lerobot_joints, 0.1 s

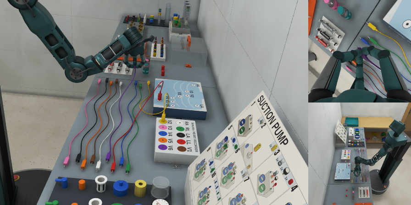R joints 3 25 106 63 -100 126, 522 130 111, 15 38 -91, -15 -91 -40, 3, tips 0 -3 149, 12 7 151, -11 6 151. Torso joints 628. Base. Camera 242 -1289 705, 23 85 -48, 97 -22 9
{"j1.pos": 3.1, "j2.pos": 25.2, "j3.pos": 105.8, "j4.pos": 63.2, "j5.pos": -99.7, "j6.pos": 126.2, "grip.pos": 2, "thumb_x.pos": 0.0, "thumb_y.pos": -3.1, "thumb_z.pos": 148.9, "index_x.pos": 11.6, "index_y.pos": 6.7, "index_z.pos": 151.1, "middle_x.pos": -11.0, "middle_y.pos": 6.4, "middle_z.pos": 151.2, "t1.pos": 628.4, "forward.pos": 0.0, "left.pos": 0.0, "turn_left.pos": 0.0}

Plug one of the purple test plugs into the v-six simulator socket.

{"j1.pos": 3.4, "j2.pos": 31.3, "j3.pos": 105.9, "j4.pos": 57.1, "j5.pos": -107.8, "j6.pos": 127.4, "grip.pos": 3, "thumb_x.pos": 0.0, "thumb_y.pos": 3.5, "thumb_z.pos": 145.1, "index_x.pos": -13.9, "index_y.pos": -3.3, "index_z.pos": 133.6, "middle_x.pos": 14.4, "middle_y.pos": -3.6, "middle_z.pos": 133.7, "t1.pos": 628.4, "forward.pos": 0.0, "left.pos": 0.0, "turn_left.pos": 0.0}
